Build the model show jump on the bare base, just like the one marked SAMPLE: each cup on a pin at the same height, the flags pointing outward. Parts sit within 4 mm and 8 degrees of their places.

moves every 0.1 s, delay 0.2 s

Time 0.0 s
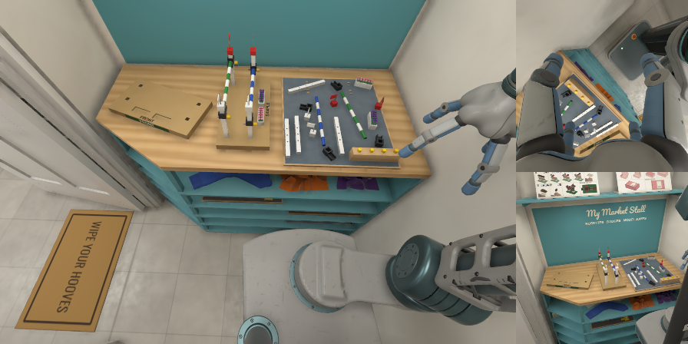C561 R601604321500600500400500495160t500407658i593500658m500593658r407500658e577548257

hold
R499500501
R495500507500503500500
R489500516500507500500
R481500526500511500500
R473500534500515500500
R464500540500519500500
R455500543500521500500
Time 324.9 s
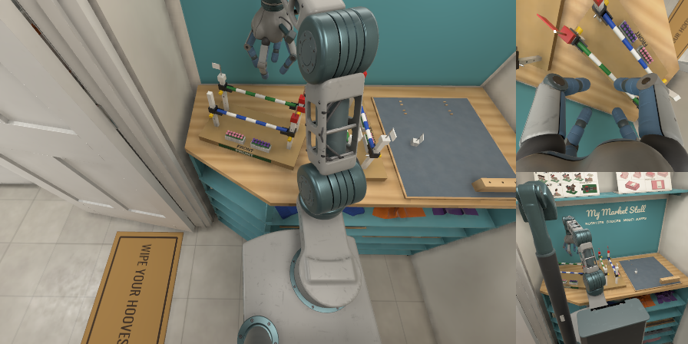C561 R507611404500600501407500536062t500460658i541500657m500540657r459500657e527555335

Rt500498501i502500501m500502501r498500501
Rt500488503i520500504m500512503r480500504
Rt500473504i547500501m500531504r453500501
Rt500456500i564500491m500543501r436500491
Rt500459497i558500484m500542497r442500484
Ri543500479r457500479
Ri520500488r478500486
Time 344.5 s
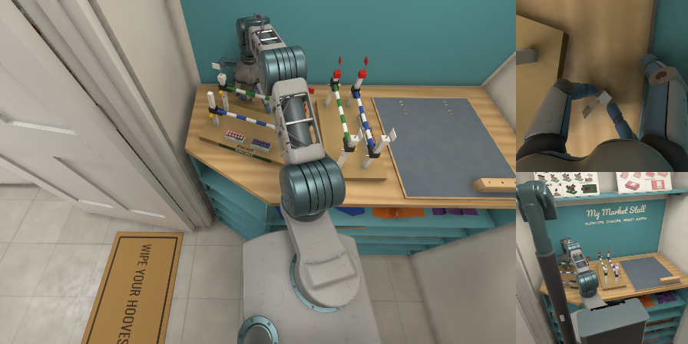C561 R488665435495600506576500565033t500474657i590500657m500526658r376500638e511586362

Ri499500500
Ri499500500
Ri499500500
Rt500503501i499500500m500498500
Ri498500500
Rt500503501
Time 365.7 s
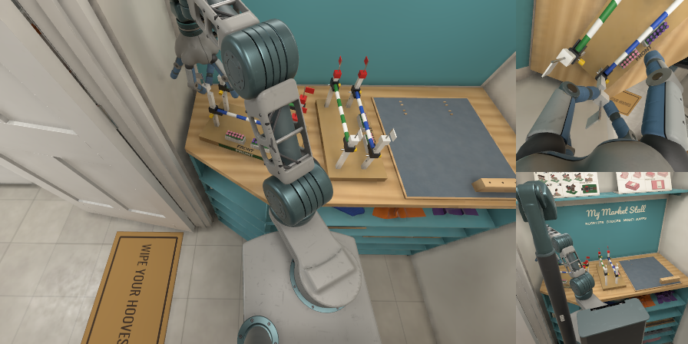C561 R458619391500600500463500407016t500481657i598500655m500517657r391500650e499559332

hold
hold
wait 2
R501501500501500501500
R503502501502500502500
R505503501502501503500
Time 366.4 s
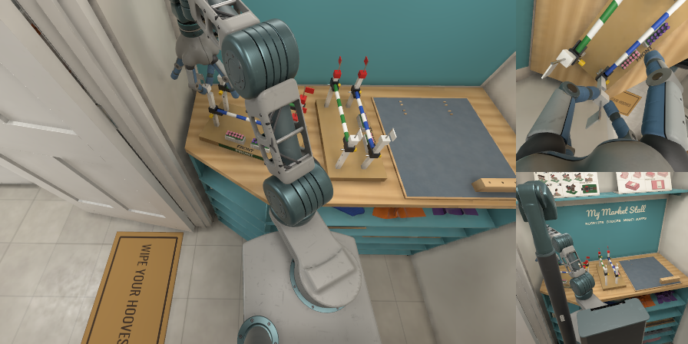C561 R458619392500600500463500407016t500481657i598500655m500517657r391500650e499558332

R504503500502501503500
R503504500
R502504500
R501505500
R500504500
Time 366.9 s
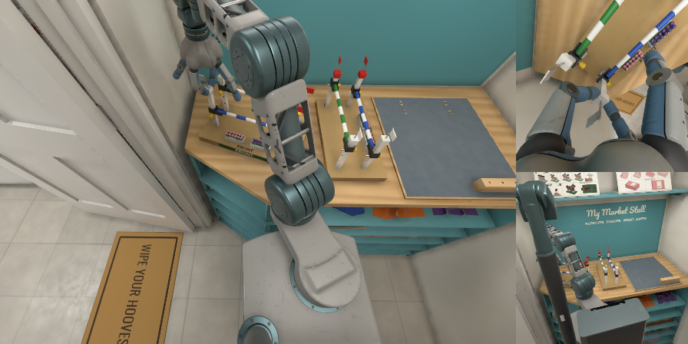C561 R460621392496600503462501408016t500481657i598500655m500517657r391500650e502557330

R500504500
R500505500
R500506501
R500506500
R500505500
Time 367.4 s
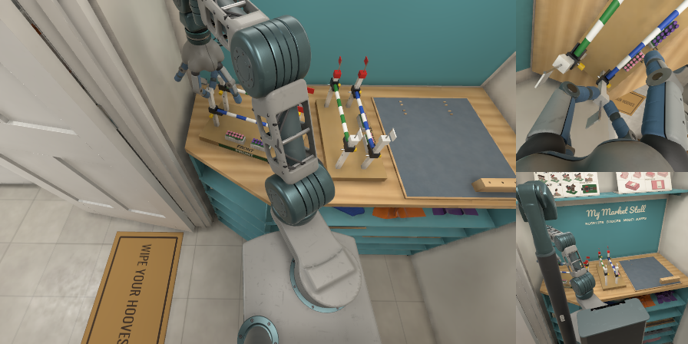C561 R460624392496600503462501408016t500481657i598500655m500517657r391500650e502557330

R500503500
R500502500
hold
hold
Rt500504498m500496498
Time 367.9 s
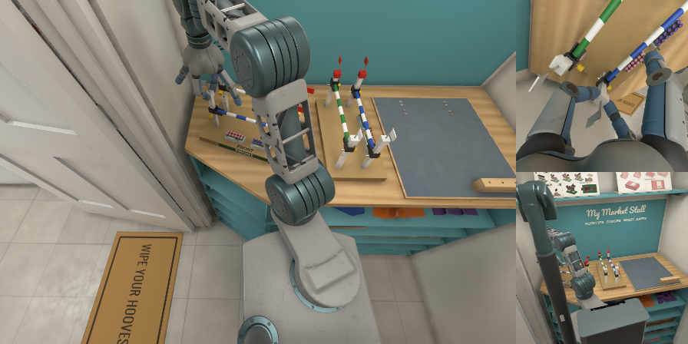C561 R460626392496600503462501408016t500481657i598500655m500517657r391500650e502557330

Rt500501500m500499500
Rt500498500m500502500
Rt500495500m500504500
Rt500492500i506500497m500508500r497500498
Rt500493500i515500492m500508500r493500495
Rt500497500i518500489
